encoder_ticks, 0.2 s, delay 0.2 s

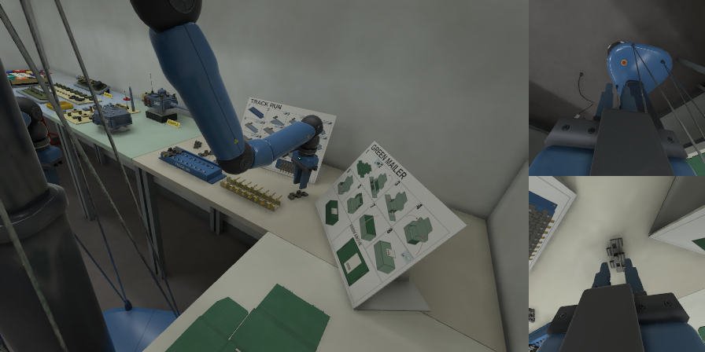R joints 43 19 83 0 -102 14, 426 -538 60, 0 1 -100, -84 -55 -1, 28. L joints 2 -42 143 0 -101 -2, 185 219 89, 0 0 -100, 0 -100 0, 17. Torso joints 719. Base. Camera -417 -417 547, 87 2 -49, 7 -99 9
2538,2268,2989,2052,884,2205,28,2075,1574,3672,2048,898,2021,17,719,0,0,2048

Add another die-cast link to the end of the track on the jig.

2539,2272,2975,2048,896,2213,28,2074,1574,3672,2048,898,2022,17,719,0,0,2048
